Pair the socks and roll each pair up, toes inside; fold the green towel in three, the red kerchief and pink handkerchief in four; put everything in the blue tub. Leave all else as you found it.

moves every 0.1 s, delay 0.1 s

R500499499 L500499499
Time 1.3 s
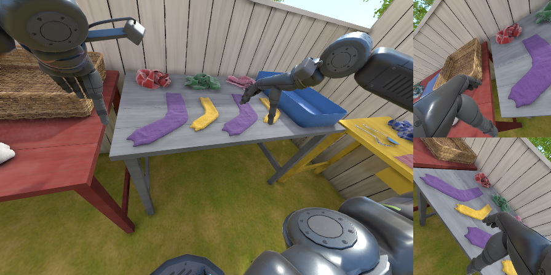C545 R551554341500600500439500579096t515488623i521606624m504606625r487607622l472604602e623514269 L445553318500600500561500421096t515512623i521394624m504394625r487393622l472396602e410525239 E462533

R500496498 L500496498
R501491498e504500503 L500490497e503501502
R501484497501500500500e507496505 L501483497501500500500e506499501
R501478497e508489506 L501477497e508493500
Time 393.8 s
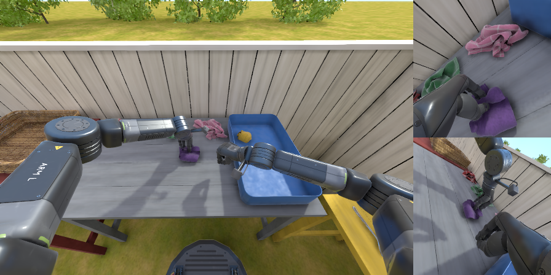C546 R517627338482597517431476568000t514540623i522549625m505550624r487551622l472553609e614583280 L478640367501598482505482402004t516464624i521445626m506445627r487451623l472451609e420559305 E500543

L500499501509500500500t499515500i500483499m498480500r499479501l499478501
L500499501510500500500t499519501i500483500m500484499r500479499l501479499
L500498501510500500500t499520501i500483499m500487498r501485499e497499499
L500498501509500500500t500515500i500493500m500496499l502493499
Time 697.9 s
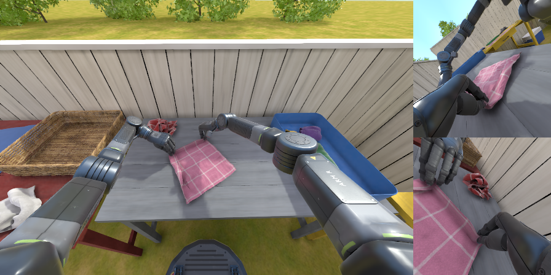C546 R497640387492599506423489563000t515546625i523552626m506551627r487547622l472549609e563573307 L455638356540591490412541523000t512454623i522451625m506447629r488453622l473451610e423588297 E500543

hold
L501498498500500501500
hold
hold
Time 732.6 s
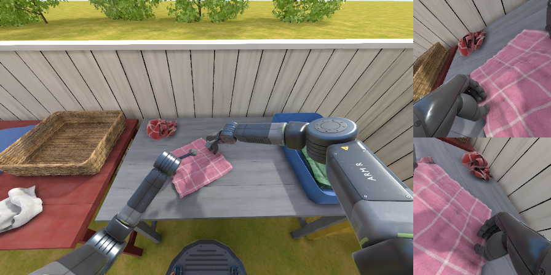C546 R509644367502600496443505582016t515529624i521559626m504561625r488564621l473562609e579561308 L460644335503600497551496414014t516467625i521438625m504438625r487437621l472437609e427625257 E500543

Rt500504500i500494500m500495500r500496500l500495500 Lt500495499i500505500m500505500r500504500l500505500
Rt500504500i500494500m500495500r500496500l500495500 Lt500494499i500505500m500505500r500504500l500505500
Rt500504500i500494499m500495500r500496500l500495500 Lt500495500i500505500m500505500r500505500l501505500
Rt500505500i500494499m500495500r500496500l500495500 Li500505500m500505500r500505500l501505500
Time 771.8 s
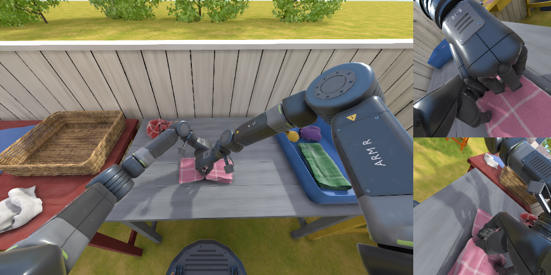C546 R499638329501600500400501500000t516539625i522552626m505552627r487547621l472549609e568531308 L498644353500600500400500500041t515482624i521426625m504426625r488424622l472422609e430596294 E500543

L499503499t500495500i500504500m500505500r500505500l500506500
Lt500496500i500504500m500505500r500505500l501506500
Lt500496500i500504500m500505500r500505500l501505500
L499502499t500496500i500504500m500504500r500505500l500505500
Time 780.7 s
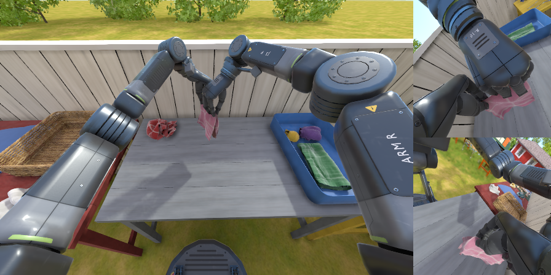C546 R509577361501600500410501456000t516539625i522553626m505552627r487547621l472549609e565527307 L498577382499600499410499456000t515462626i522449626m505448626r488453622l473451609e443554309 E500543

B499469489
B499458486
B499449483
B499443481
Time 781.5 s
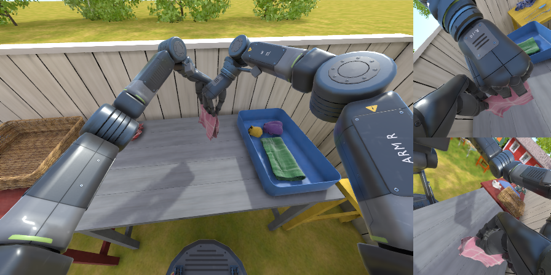C546 R508577360501600500410501456000t516539625i522553626m505552627r487547621l472549609e560527307 L498577382499600499410499456000t515462626i522449626m505448626r488453622l473451609e438554309 E500543

R497499498500500500500 B500473491
B500485494
B501493493
B504488482
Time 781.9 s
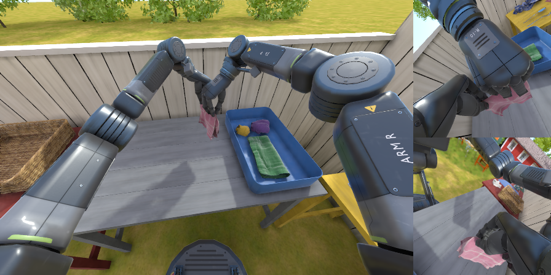C546 R507577360500600500410500456000t516539625i522553626m505552627r487547621l472549609e562527307 L497577382499600499410498456000t515462626i522449626m505448626r488453622l473451609e440554309 E500543

B508475466
B510462450
B512454439
B513449433
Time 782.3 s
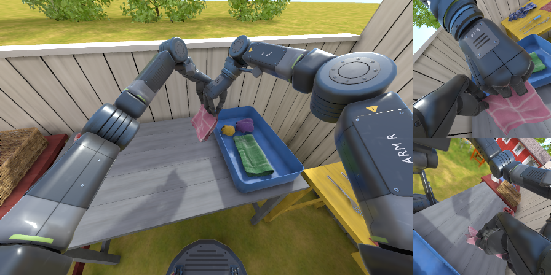C546 R510577361502600500410501456000t516539625i522553626m505552627r487547621l472549609e563527308 L499577383500600499410499456000t516462626i522448626m505449626r488453622l473451609e441554307 E500543

Lm500512494 B513451435
B511456443
B509466454
Lt504460480i496523489 B506478469
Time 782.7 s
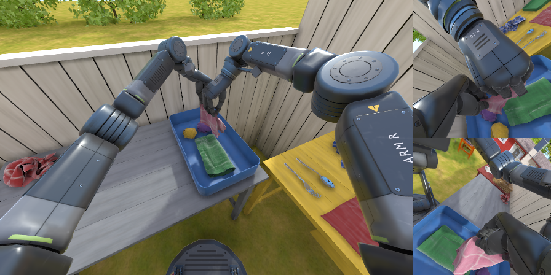C546 R508577360500600500410500456000t516539625i522553626m505552627r487547621l472549609e560526306 L497577382498600499410498456000t516460625i523448626m502453624r488453622l473451609e437554307 E500543

B503490485
hold
hold
hold
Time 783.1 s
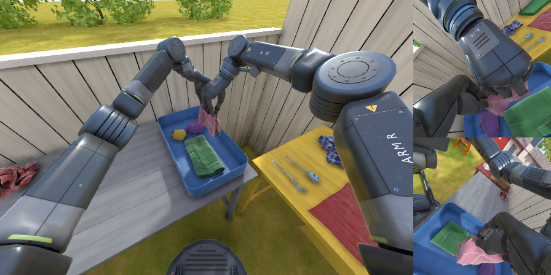C546 R508577360501600500410501456000t516539625i522553626m505552627r487547621l472549609e564526307 L497577382499600499410499456000t516459626i522446627m502453625r488453622l473451609e441554309 E500543

hold
hold
R502499499
hold
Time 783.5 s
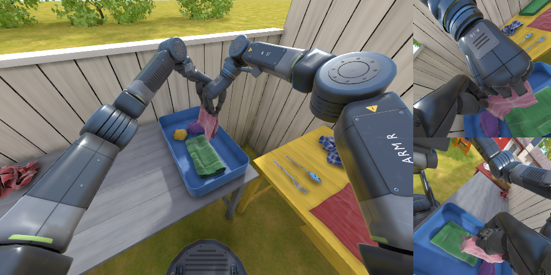C546 R509577361501600500410501456000t516539625i522553626m505552627r487547621l472549609e564527307 L498577382499600499410499456000t516459626i522446627m502453625r488453622l473451609e442554309 E500543

hold
hold
hold
hold
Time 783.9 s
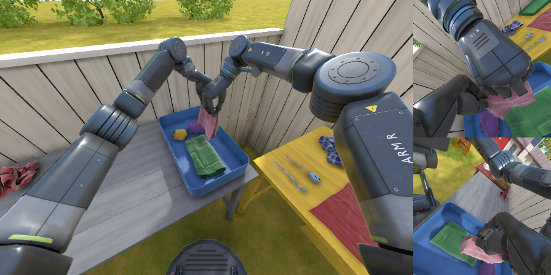C546 R509577360501600500410501456000t516539625i522553626m505552627r487547621l472549609e565527307 L498577382499600499410499456000t516459626i522446627m502453625r488453622l473451609e443554309 E500543

hold
hold
hold
hold
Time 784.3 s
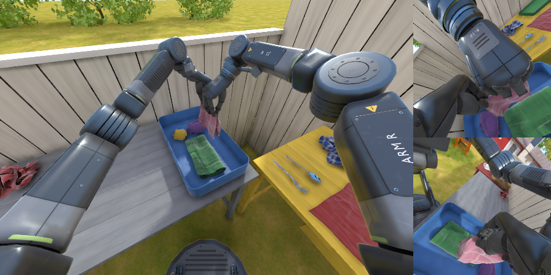C546 R508577360501600500410501456000t516539625i522553626m505552627r487547621l472549609e565527307 L498577382499600499410499456000t516459626i522446627m502453625r488453622l473451609e443554309 E500543

hold
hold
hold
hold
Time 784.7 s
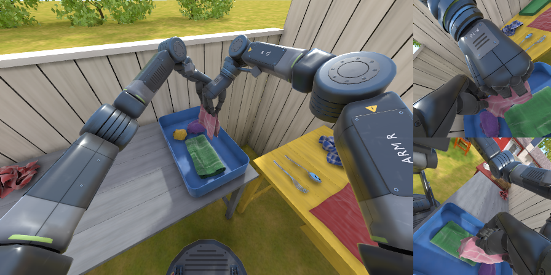C546 R508577360501600500410501456000t516539625i522553626m505552627r487547621l472549609e565527307 L498577382499600499410499456000t516459626i522446627m502453625r488453622l473451609e443554309 E500543

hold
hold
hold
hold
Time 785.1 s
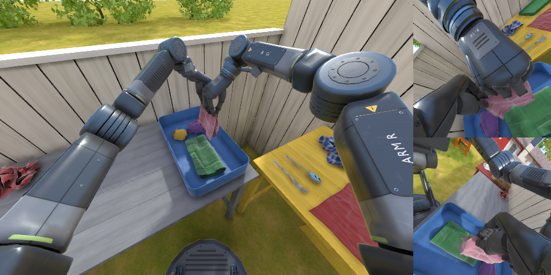C546 R508577360501600500410501456000t516539625i522553626m505552627r487547621l472549609e565527307 L498577382499600499410499456000t516459626i522446627m502453625r488453622l473451609e443554309 E500543

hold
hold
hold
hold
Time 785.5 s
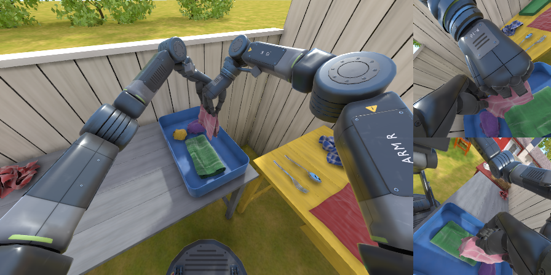C546 R509577360501600500410501456000t516539625i522553626m505552627r487547621l472549609e565527307 L498577382499600499410499456000t516459626i522446627m502453625r488453622l473451609e443554309 E500543

R501500499 L501499499
R502502500 L502502500
R504505501 L504505501
R507509502 L506510502
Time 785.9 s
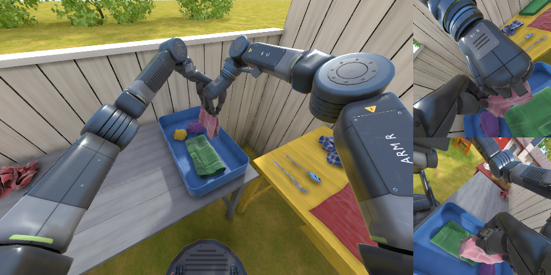C546 R509578361501600500410501456000t516539625i522553626m505552627r487547621l472549609e565527307 L498577383499600499410499456000t516459626i522446627m502453625r488453622l473451609e443554309 E500543

R509513503 L508513503
R509514504 L508514504
R508514504 L507514504
R507515504 L507515504
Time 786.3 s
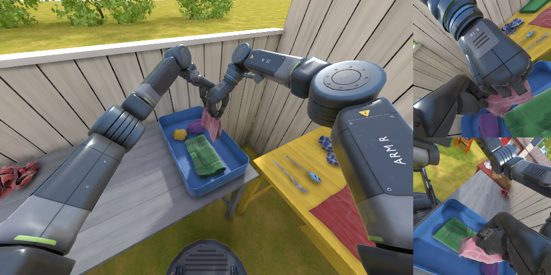C546 R512583363501600500410501456000t516539625i522553626m505552627r487547621l472549609e565530308 L501583385499600499410499456000t516459626i522446627m502453625r488453622l473451609e447555309 E500543

R506515504 L506515504501501500500
R506515504501500499500 L506515503
R506515504 L505515503501500499500e508499500
R505515504501500499500 L505516504501500498500e508497499
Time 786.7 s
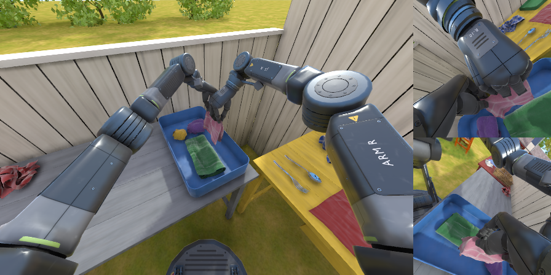C546 R515590365501600501410502456000t516539625i522553626m505552627r487547621l472549609e565535309 L504590387499600500410499457000t516459626i522446627m502453625r488453622l473451609e452555309 E500543

R504515504501500498500 L504514505501500498500e511496498
R504515504501500498500 L504515504501500498500e514497499
R505516504501500498500 L504515504501500498500
R504515504501500498500 L503514504502500498500
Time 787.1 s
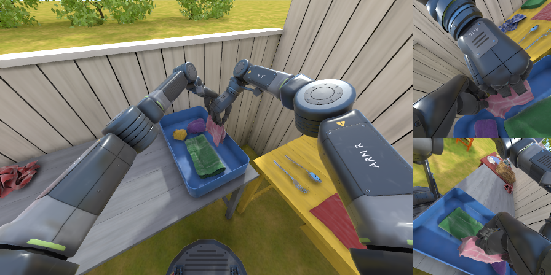C546 R517597368504600502410504456000t516539625i522553626m505552627r487547621l472549609e563539310 L506597390502600501410502457000t516459626i522446627m502453625r488453622l473451609e455555309 E500543

R503516503501500498500 L503515502502500498500e520498497
R501516502502500498500 L500516501501500498500e518497495
R499517501502500497500 L499517499501500498500e515498496
R496516499501500497500 L495516499501500498500e494511499
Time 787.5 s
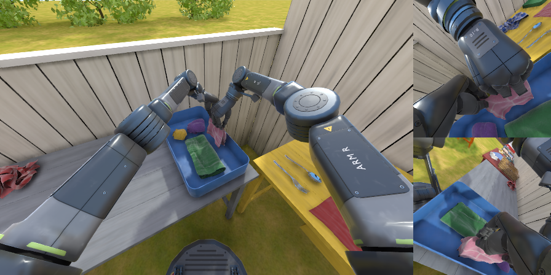C546 R518604370506600503410507456000t516539625i522553626m505552627r487547621l472549609e560544310 L507604392505600503410506457000t516459626i522446627m502453625r488453622l473451609e463553308 E500543

R492514497501500497500 L492513498502500497500e468528503
R489513495502500497500 L488514494e456533503
R487513493 L486514492501500497500e461527500
R488511493501500498500 L486513491501500497500
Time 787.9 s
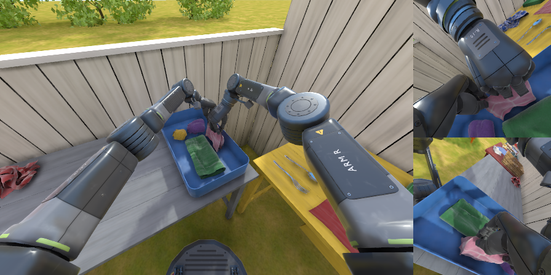C546 R515611369511599505411512456000t516539625i522553626m505552627r487547621l472549609e557547310 L505611391508600505410509457000t516459626i522446627m502453625r488453622l473451609e454562308 E500543

R488511493501500498500 L487511492
R488511493501500498500 L488512492501500498500
R488511493 L488511494
R488512493501501499500 L487512494
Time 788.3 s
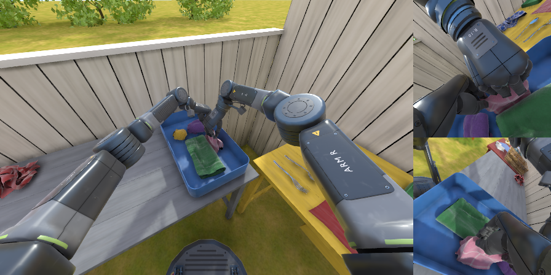C546 R511616368513599506411514456000t516539625i522553626m505552627r487547621l472549609e556548311 L500616389511599506411512457000t516459626i522446627m502453625r488453622l473451609e442570307 E500543

R488512493 L488512494500500499500
R488512493501500499500 L488511493500500498500
R488511493 L487511493
R488511493 L487511493501500499500
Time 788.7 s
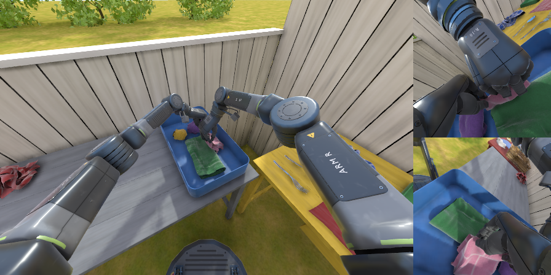C546 R505622365515599507411516457000t516539625i522553626m505552627r487547621l472549609e554549311 L494622387513599506411515457000t516459626i522446627m502453625r488453622l473451609e436575305 E500543

R488511494501500499500 L487511494
R487511493e491511500 L487510494
R488509493e494512500 L488509494500500499500
R490507494e495511499 L490508494
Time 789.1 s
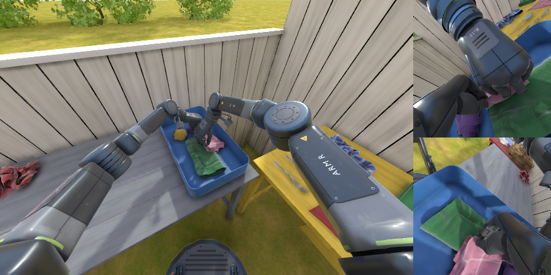C546 R500627363516598508412518457000t516539625i522553626m505552627r487547621l472549609e551552310 L489627385514599507411516457000t516459626i522446627m502453625r488453622l473451609e430580302 E500543

R493505495e496508499 L493505495
R497502496500500499500 L496501497
L499500498
hold
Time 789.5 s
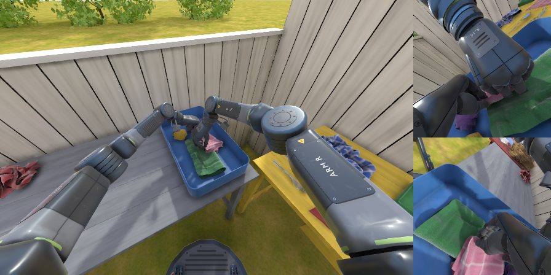C546 R497629362516598508412518457000t516539625i522553626m505552627r487547621l472549609e550555310 L486629383515599507411516457000t516459626i522446627m502453625r488453622l473451609e427582301 E500543

hold
R501499499
hold
L501498498
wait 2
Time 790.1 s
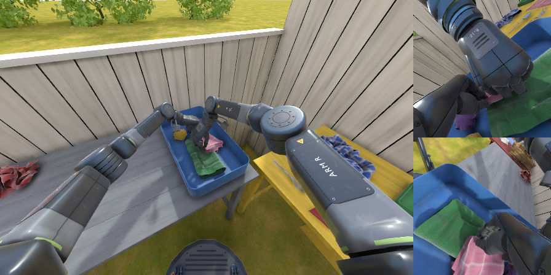C546 R497629362517598508412518457000t516539625i522553626m505552627r487547621l472549609e550555310 L486629383515599507411516457000t516459626i522446627m502453625r488453622l473451609e427582301 E500543

L501499499
hold
hold
R499500497 L498499498
R496501496 L496501496
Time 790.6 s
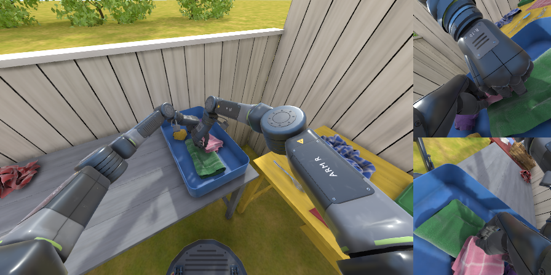C546 R497629362517598508412518457000t516539625i522553626m505552627r487547621l472549609e550555310 L486629383515599507411516457000t516459626i522446627m502453625r488453622l473451609e427582301 E500543

R493502494500500501500e499507499 L493503495
R491503493e499509499 L490503494
R491504493 L489503494
R490505493500500501500 L489505493500500501500
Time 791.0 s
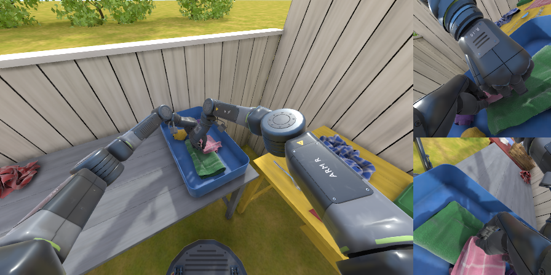C546 R494631360516598508411518457000t516539625i522553626m505552627r487547621l472549609e550557310 L483631382515599507411516457000t516459626i522446627m502453625r488453622l473451609e424583299 E500543

R490505493 L490505494
R491505494500500502500e496510499 L490505494499500501500
R491505494499500502500e496512498 L491505494499500502500
R491505494499501502500e496511498 L490505494499500503500
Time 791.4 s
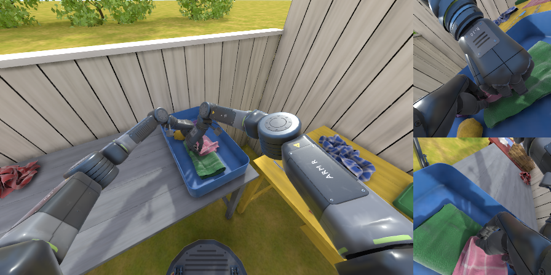C546 R489633358514599507411516457000t516539625i522553626m505552627r487547621l472549609e548559310 L478633379513599506411515457000t516459626i522446627m502453625r488453622l473451609e421585297 E500543

R491505493499500502500e495510498 L491506494
R491505494499500503500e495510497 L491505494499500502500
R493505494e495510498 L492505495499500502500
R495503496 L495502496
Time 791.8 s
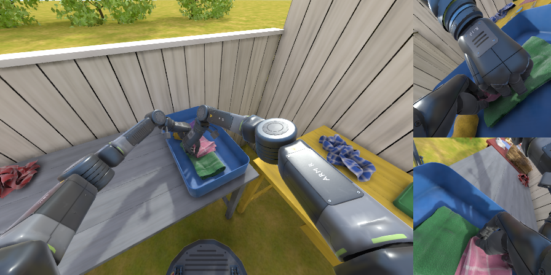C546 R485636355511599505411512457000t516539625i522553626m505552627r487547621l472549609e547563309 L474636377510599505411511456000t516459626i522446627m502453625r488453622l473451609e418586296 E500543

R498500497500500501500
L500500499500500501500
hold
hold
